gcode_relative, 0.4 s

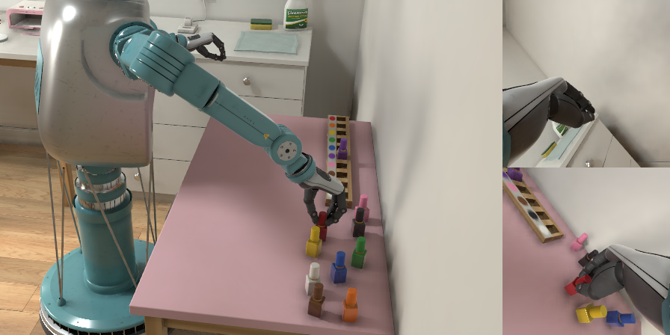R 414 -593 816, 0 0 -100, 98 -19 0, 10, tips 15 35 124, 21 60 126, 4 59 125. L 476 337 854, 71 1 -71, -71 -1 -71, 0, tips 14 -43 124, 21 -53 125, 4 -49 125. Base. Camera -112 -1529 1560, 31 81 -51, 94 -34 3

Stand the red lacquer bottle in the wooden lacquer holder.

T1 G91 G1 X3.8 Y6.1 Z28.1 A0.0 B0.0 C0.0 S0.0
T1 M100 (thumb) -0.1 0.9 -0.4
T1 M100 (index) 0.2 -2.0 -0.7
T1 M100 (middle) -0.3 -1.1 -0.2
